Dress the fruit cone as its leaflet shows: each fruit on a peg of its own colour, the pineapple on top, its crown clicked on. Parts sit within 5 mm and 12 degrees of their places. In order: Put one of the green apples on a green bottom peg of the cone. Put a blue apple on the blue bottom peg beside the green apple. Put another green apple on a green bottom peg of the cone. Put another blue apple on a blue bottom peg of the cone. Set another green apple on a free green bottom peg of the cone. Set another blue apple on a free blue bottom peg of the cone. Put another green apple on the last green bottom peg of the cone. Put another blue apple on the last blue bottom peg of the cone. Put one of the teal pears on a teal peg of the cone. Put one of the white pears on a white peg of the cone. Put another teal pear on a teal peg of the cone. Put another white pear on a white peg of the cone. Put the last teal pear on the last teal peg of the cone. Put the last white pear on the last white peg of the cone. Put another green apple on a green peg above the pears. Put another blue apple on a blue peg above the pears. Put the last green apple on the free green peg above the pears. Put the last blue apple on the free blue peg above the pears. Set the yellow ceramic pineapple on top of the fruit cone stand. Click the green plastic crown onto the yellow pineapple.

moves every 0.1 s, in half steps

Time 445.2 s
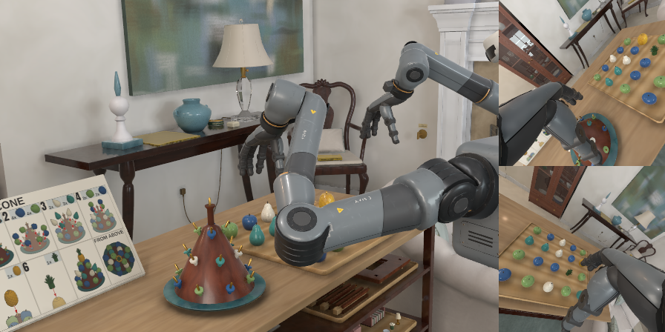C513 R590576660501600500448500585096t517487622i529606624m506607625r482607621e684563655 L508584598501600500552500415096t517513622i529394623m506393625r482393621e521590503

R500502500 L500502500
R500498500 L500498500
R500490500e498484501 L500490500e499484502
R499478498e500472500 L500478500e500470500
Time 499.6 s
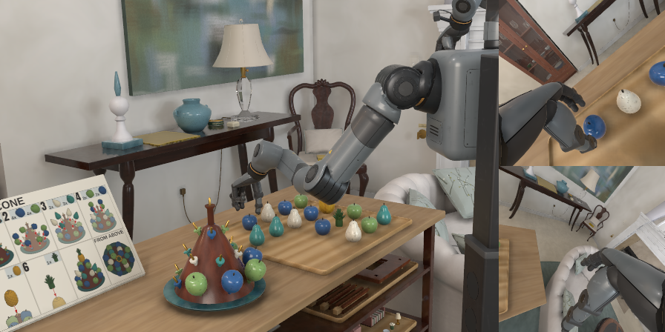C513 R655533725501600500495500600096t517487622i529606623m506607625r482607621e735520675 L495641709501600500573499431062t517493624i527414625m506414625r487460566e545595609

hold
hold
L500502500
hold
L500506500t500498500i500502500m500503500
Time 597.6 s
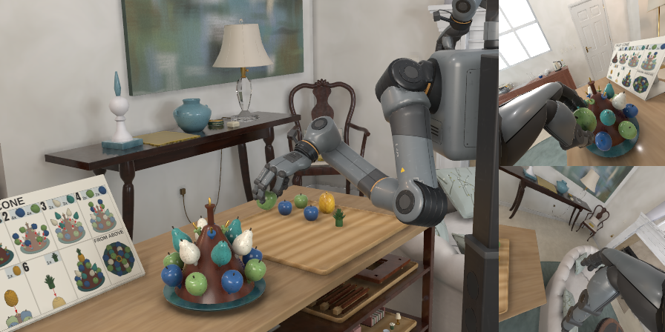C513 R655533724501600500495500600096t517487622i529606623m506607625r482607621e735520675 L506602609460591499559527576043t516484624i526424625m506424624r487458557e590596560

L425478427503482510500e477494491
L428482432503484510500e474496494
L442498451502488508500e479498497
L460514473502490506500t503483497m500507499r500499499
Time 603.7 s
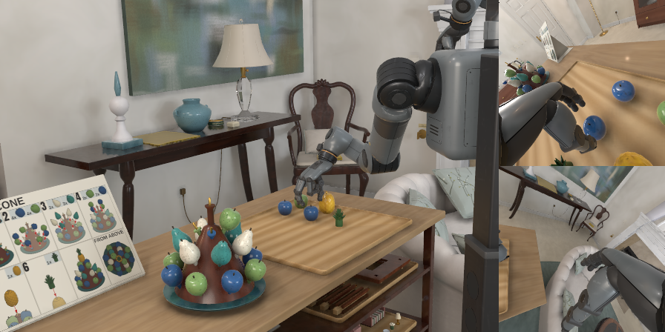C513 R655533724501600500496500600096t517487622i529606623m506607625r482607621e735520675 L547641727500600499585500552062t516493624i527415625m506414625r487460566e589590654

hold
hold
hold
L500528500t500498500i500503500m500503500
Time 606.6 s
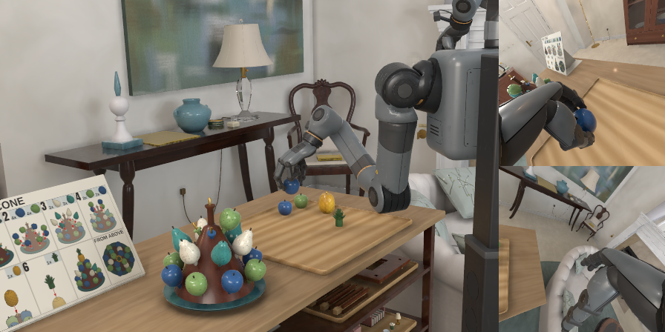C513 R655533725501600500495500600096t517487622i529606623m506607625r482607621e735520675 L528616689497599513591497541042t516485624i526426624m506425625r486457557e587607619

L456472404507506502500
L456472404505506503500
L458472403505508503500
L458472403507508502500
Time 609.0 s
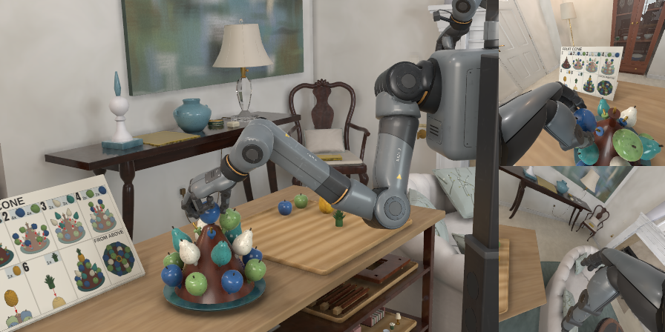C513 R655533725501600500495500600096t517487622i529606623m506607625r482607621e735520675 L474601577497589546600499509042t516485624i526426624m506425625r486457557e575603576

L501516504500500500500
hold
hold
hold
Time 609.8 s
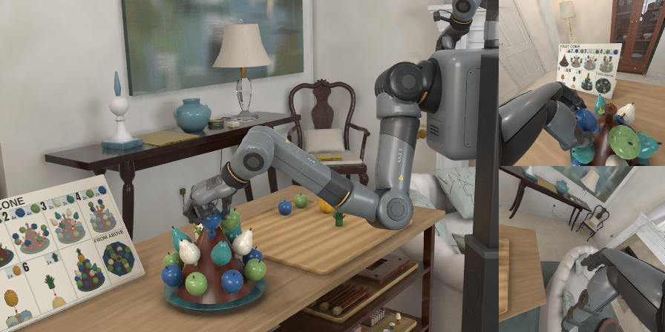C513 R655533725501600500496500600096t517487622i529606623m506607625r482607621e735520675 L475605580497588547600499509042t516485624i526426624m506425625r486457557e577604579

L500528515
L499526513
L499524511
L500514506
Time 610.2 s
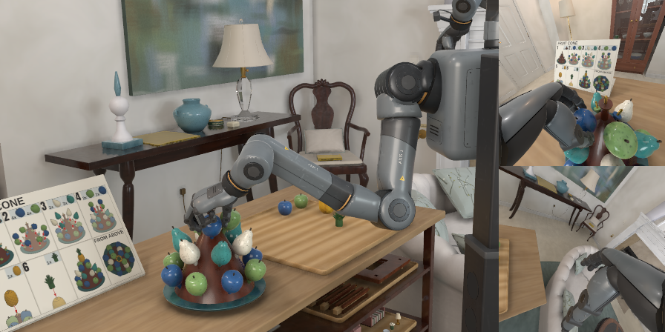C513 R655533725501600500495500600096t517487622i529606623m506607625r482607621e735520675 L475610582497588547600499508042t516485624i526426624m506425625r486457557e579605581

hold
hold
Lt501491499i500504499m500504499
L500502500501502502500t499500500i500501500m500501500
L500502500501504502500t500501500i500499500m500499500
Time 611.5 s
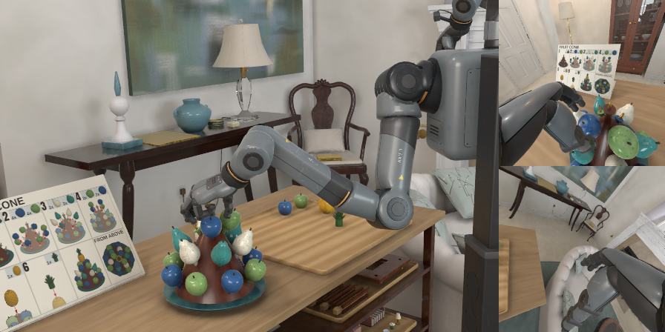C513 R655533725501600500496500600096t517487622i529606623m506607625r482607621e735520675 L475602579497588547600499507061t517493624i527415624m506414625r487459564e577604578

L501414496494508502500r500501504e455480470
L506422530493514504500
L511448565493518504500
L514486592493518504500
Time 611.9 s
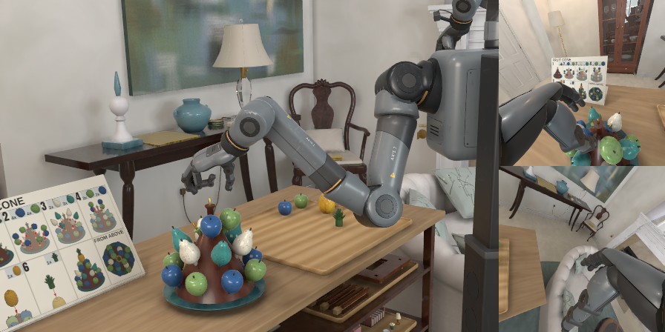C513 R655533724501600500495500600096t517487622i529606623m506607625r482607621e735520675 L476587588499591542600502496062t517493624i527414624m506414625r487460566e570601575

L515516604494516502500
L516528608494516502500
L515528606495516503500
L515530606495516503500
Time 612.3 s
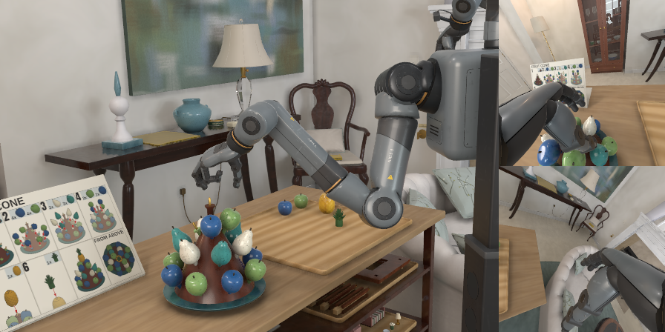C513 R655533725501600500496500600096t517487622i529606623m506607625r482607621e735520675 L480593611503593537599504484062t517493624i527414624m506414625r487460567e573604582

L515530606495516503500
L515528606495514503500
L516528608493514504500
L518528607493516504500e500508541
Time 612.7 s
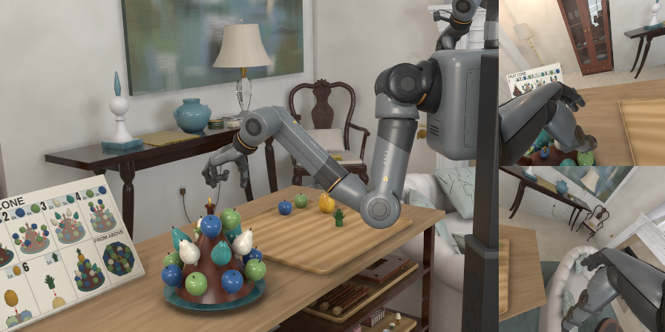C513 R655533725501600500496500600096t517487622i529606623m506607625r482607621e735520675 L484598632504594533596505474062t517493624i527414624m506414625r487460567e575606589

L521528604495516503500
L523530604494514502500
L523530604494514502500
L525528605495516503500e488500518
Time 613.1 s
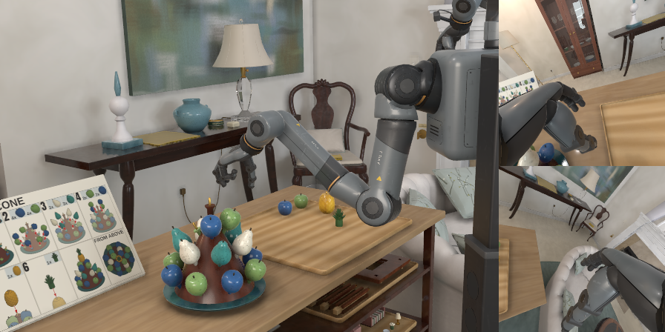C513 R655533725501600500496500600096t517487622i529606623m506607625r482607621e735520675 L490605658506596527592505461062t517493624i527414624m506414625r487460567e576608597

L529528604495516503500e472494489
L533530601495514503500e459488478
L534530601495516503500e466492503
L534530601495516503500e478496533
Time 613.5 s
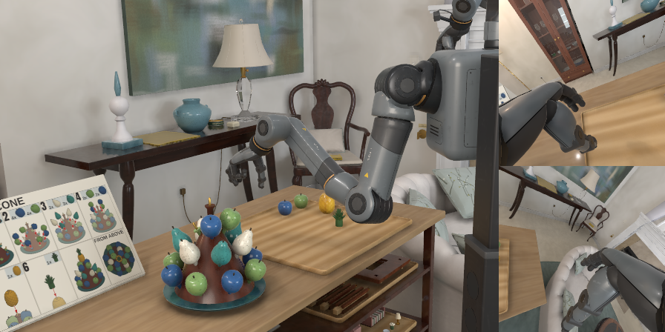C513 R655533724501600500495500600096t517487622i529606623m506607625r482607621e735520675 L496611677506597522587506452062t517493624i527414624m506414625r487460567e570606596

L537530602495514503500
L539530601495514503500
L542528599495516503500
L544526596495516503500
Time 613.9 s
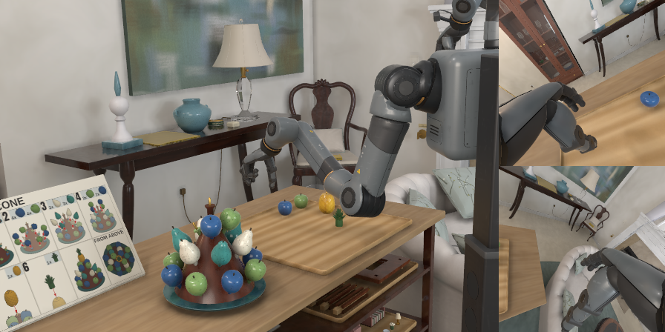C513 R655533725501600500496500600096t517487622i529606623m506607625r482607621e735520675 L507618702506599516580505440062t517493624i527414624m506414625r487460567e568606607

L545528594495514503500
L548530595495514503500
L550528597495516503500
L549528595495516503500
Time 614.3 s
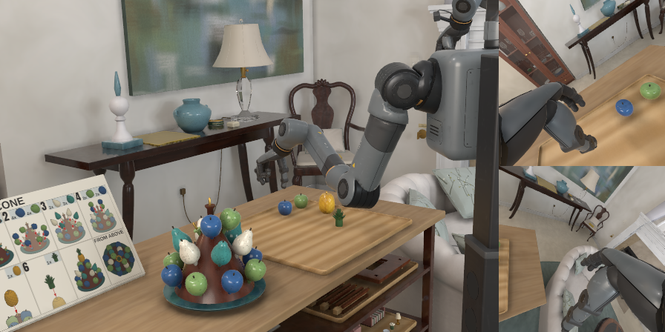C513 R655533725501600500496500600096t517487622i529606623m506607625r482607621e735520675 L518624722505599510572504431062t517493624i527414624m506414625r487460567e567604620

L551528594495514503500
L551528594495514503500
L551528594495514503500
L551528592494514502500
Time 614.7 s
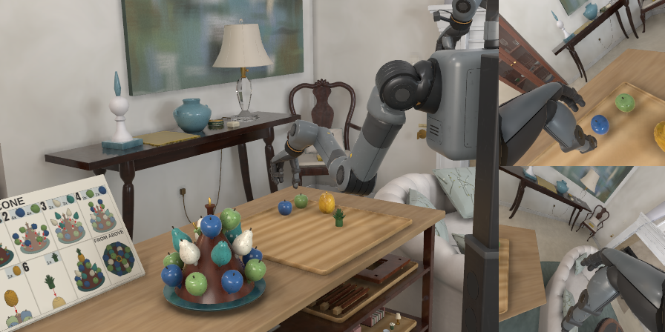C513 R655533725501600500496500600096t517487622i529606623m506607625r482607621e735520675 L530630743503600505564502423062t517493624i527414624m506414625r487460567e569599635

L551528592494516502500
L551530592495516503500
L547534587495514503500
L532538558497512503500
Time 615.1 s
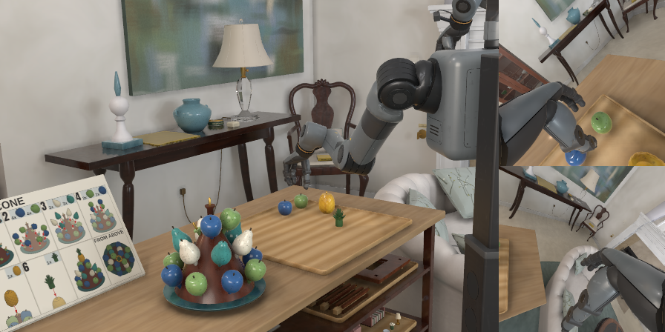C513 R655533725501600500496500600096t517487622i529606623m506607625r482607621e735520675 L540636760501600500556499417062t517493624i527414624m506414625r487460567e572589652

L515540527499508502500
L504530509500504500500
L501514504
hold
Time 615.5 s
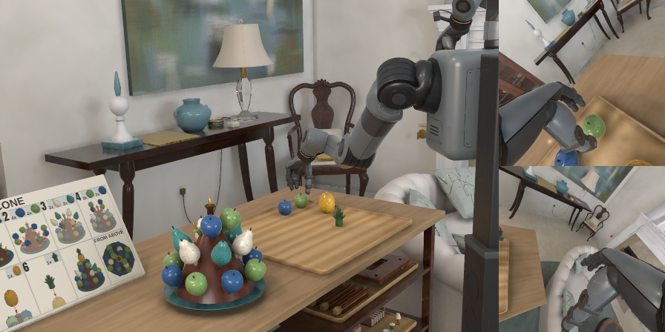C513 R655533724501600500495500600096t517487622i529606623m506607625r482607621e735520675 L542641763500600499552499415062t517493624i527414624m506414625r487460567e573585656

hold
hold
L500528500t500495500i499506500m500505500
L499554502
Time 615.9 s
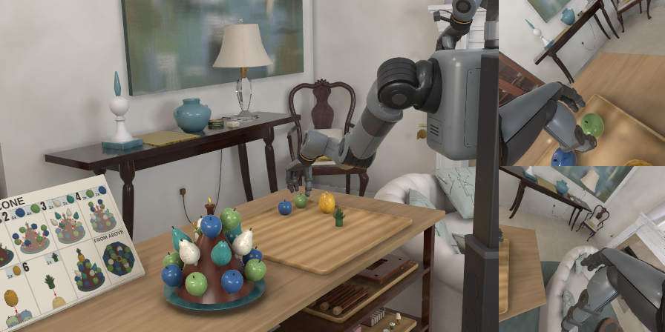C513 R655533724501600500495500600096t517487622i529606623m506607625r482607621e735520675 L542645763501600499553499415056t517490624i527417625m506417625r487460567e573585656

L499554502t500495500m500505500
L499540502t500496500i500505500m500505500
L500524500t500496500i500505500m500505500
Lt500496500i500505500m500505500
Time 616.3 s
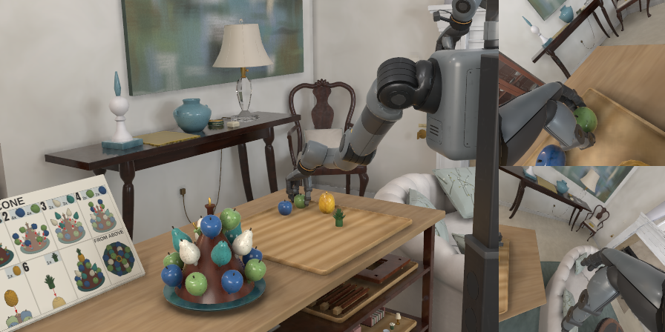C513 R655533725501600500495500600096t517487622i529606623m506607625r482607621e735520675 L542652763501600499552499415047t517486624i526423625m506422625r487460567e574583659

Lt500501500i500499500m500505500
Li500499500m500505500
Lt500494499i500503499m500502499
Lt500486498i499506499m500503498r500500497
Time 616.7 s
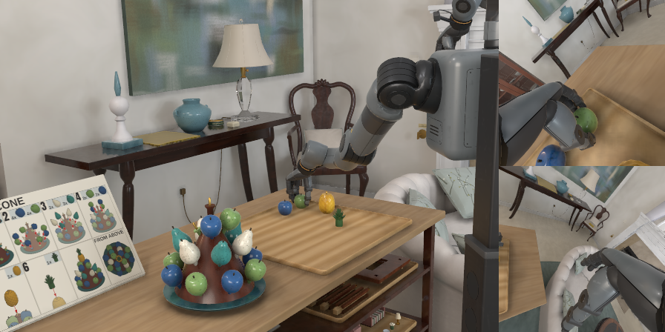C513 R655533725501600500495500600096t517487622i529606623m506607625r482607621e735520675 L542652763501600499553499415045t517486623i526424624m506425625r487460566e574583659

Lt501481497i499508499m500506498
Lt501484498r500500497
L501498502t502484498i499509499m500508498r500500497
L499474502r500500497
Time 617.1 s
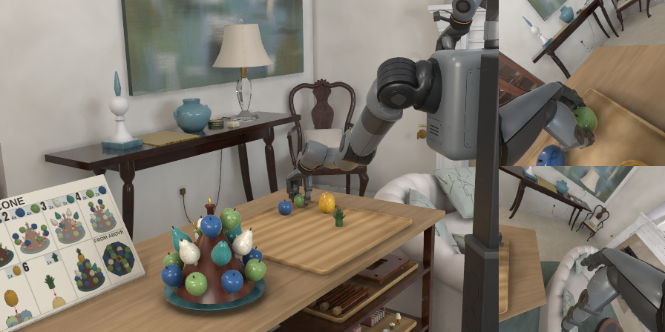C513 R655533725501600500496500600096t517487622i529606623m506607625r482607621e735520675 L542651764501600499553499415043t517484623i526424624m506425624r487460562e574583659

L498448499499496498500r500500497
L488432478497486497500
L478430456495478495500r500499497
L466446432492474494500
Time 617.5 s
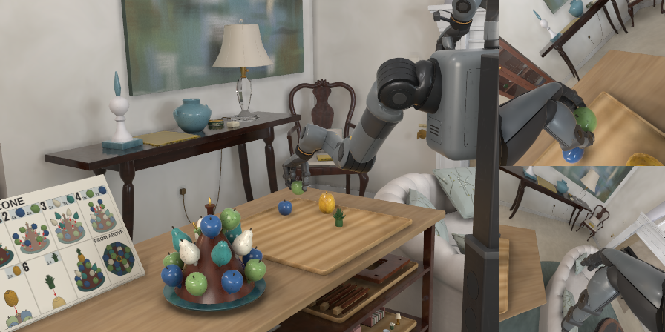C513 R655533725501600500496500600096t517487622i529606623m506607625r482607621e735520675 L540638759503600498560496420043t517485623i526424624m506425624r487459559e572588654

L456466412492474494500
L452478405492474494500r500499498
L452478403492476494500
L454478402492476494500e484526448
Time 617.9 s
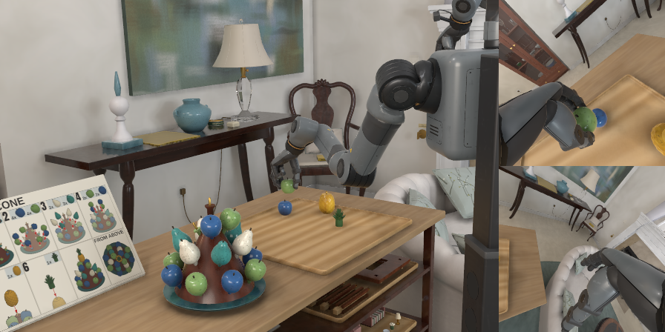C513 R655533725501600500495500600096t517487622i529606623m506607625r482607621e735520675 L529631740508599494574490434043t517485623i526424624m506425624r487458557e570595642

L454478402492474494500
L452478405494474493500
L452478405495476495500
L452478403492476494500
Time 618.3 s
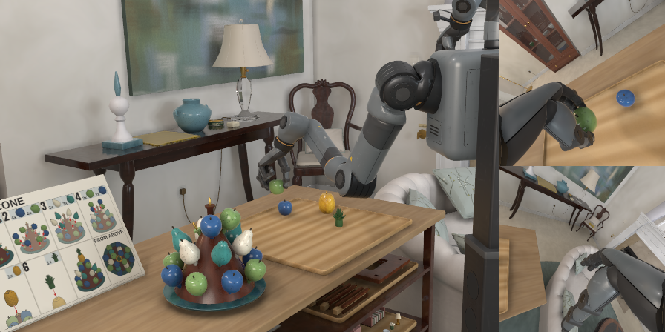C513 R655533725501600500495500600096t517487622i529606623m506607625r482607621e735520675 L517625716514599492586484451043t517485623i526424624m506425624r487458556e567600632

L452476403492474494500
L452476405492474494500
L454478404492476494500
L454478402492476494500
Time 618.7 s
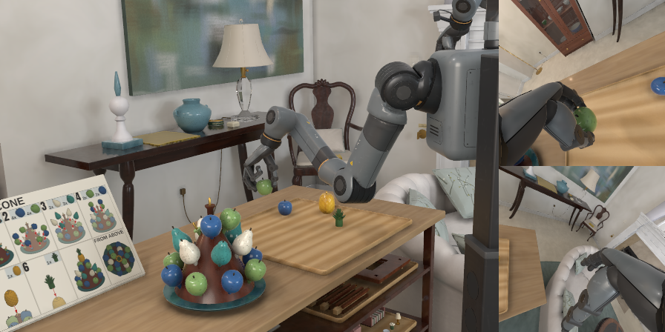C513 R655533725501600500495500600096t517487622i529606623m506607625r482607621e735520675 L507619696520597490593477470043t517485623i526424624m506425624r487458556e565602625

L452478403492476494500
L452478405492476494500
L452476405492474494500
L452476403495474495500
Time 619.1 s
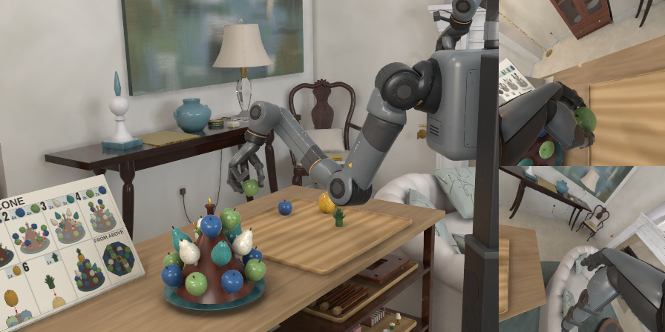C513 R655533725501600500495500600096t517487622i529606623m506607625r482607621e735520675 L496613675527596490595472489043t517485623i526424624m506425624r487458556e562602620

L452478405495476495500e471492475
L454476404492476494500e465488476
L452474405492476494500e475488500
L451476405495476495500e496488547
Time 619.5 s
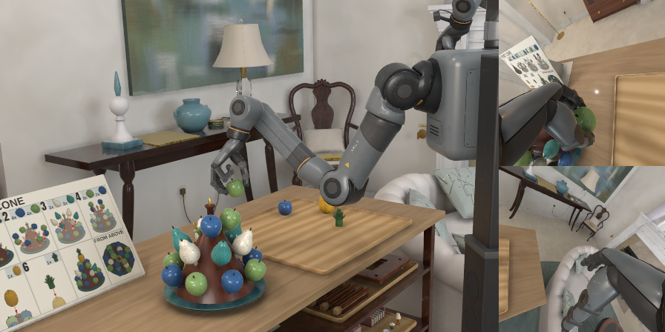C513 R655533724501600500495500600096t517487622i529606623m506607625r482607621e735520675 L485607654532594492595468508043t517485623i526424624m506425624r487458556e556600616

L453478407495476495500e497482567
L457480406492476494500e484474556
L456478404492476494500e466468536
L454476402492476494500e455466518
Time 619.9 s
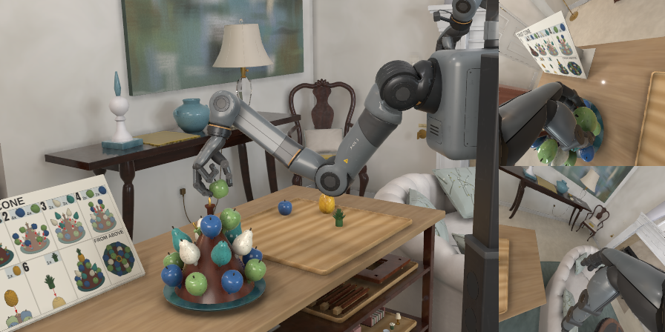C513 R656533725501600500496500600096t517487622i529606623m506607625r482607621e735520675 L475602633538592494590464526043t517485623i526424624m506425624r487458556e554595627

L452476403493474496500e447464503
L452476403493474496500e445462494
L452476405493476496500e444454498
L454474404493476496500e443444504
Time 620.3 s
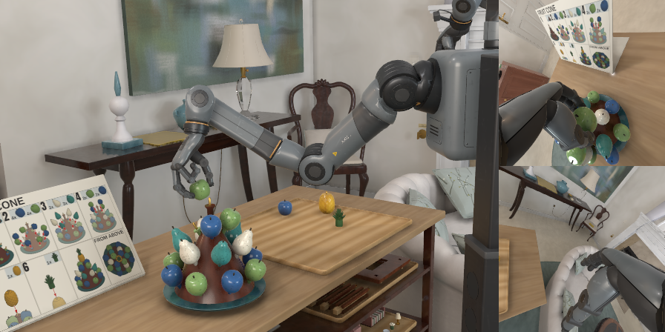C513 R655533724501600500495500600096t517487622i529606623m506607625r482607621e735520675 L465596613543590498581462545043t517484623i526424624m506425624r487458556e542587628

L454478404492476494500e443438504
L459498407492472494500e451440502
L466520418490472494500e460448498
L483536449493478496500e481474497
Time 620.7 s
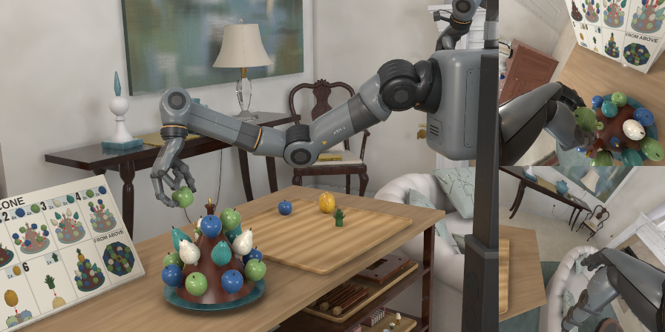C513 R655533724501600500495500600096t517487622i529606623m506607625r482607621e735520675 L457596596547588502570461560043t517484623i526424624m506425624r487458556e531575628

L497542482493486498500
L503530497496492499500
L502514501498496501500
L500506500
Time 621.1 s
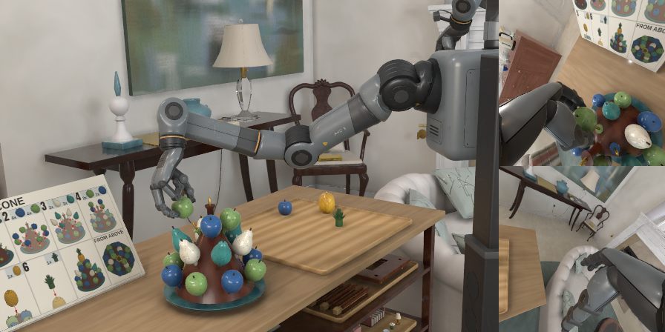C513 R655533725501600500496500600096t517487622i529606623m506607625r482607621e735520675 L457602593548588504564462566043t517484623i526424624m506425624r487458556e532575627

hold
hold
hold
L509514504503498505500
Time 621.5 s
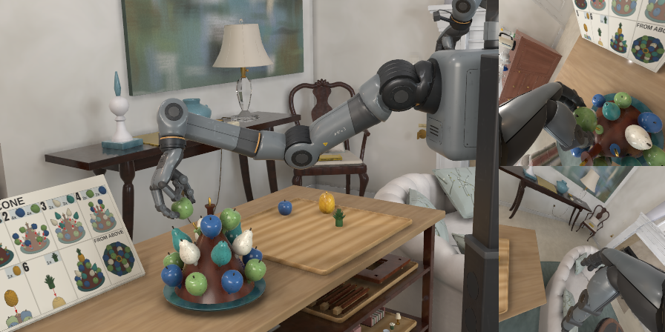C513 R655533724501600500496500600096t517487622i529606623m506607625r482607621e735520675 L457602593547588504565462566043t517484623i526424624m506425624r487458556e532575627

L516526506507496511500
L518530506506496507500
L515528502
L513526501
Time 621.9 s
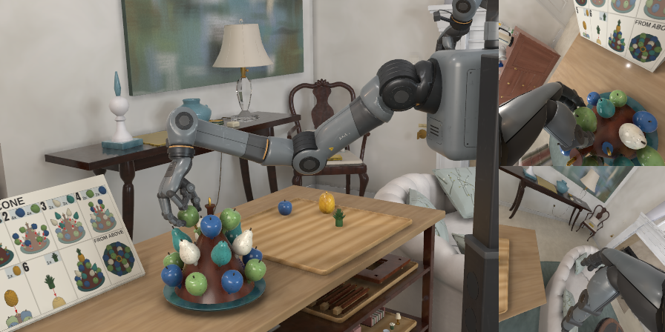C513 R655533725501600500496500600096t517487622i529606623m506607625r482607621e735520675 L460608594544590508565463567043t517485623i526424624m506425624r487458556e536580630

L511524501
L506516500
hold
hold
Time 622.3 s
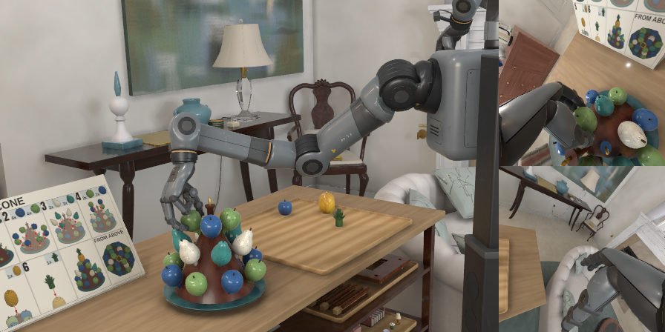C513 R655533725501600500495500600096t517487622i529606623m506607625r482607621e735520675 L462611594544590508565463567043t517485623i526424624m506425624r487458556e538582630

hold
L500502500502502501500t502488499i499507499m500506499r500499500
Lt501496500i500502500m500502500r500499500
L498502501502502499500t500501500i500499500m500499500r500501500
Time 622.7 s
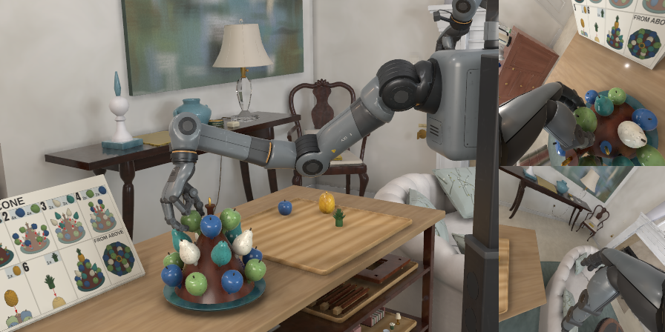C513 R655533724501600500495500600096t517487622i529606623m506607625r482607621e735520675 L462611594544590508565462566045t517486624i526424625m506425625r486457556e538582630

L498500501i500499500m500498500r500501500
L498500501500504500500t500501500i500498500m500498500
L498498501501504502500t500502500i500498500m500498500
L498494499t500505500i501494500m500494500r500500502
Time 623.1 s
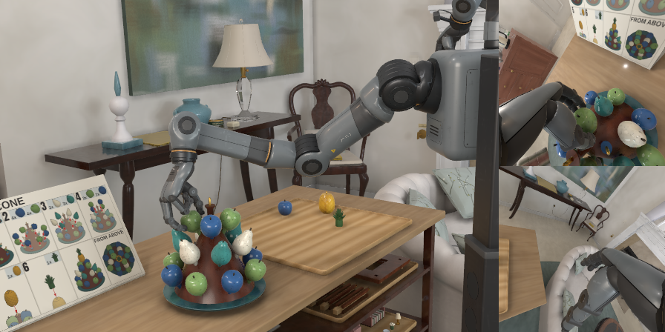C513 R655533725501600500496500600096t517487622i529606623m506607625r482607621e735520675 L461610595544590508567462564048t517487624i526422625m506422625r487458556e538582630

L493486498500498500500t500506500i501492500m500492500r500501505
L487476499498496499500t500504500r500501507
L484464502r500501506
L488444511501504504500r500501505
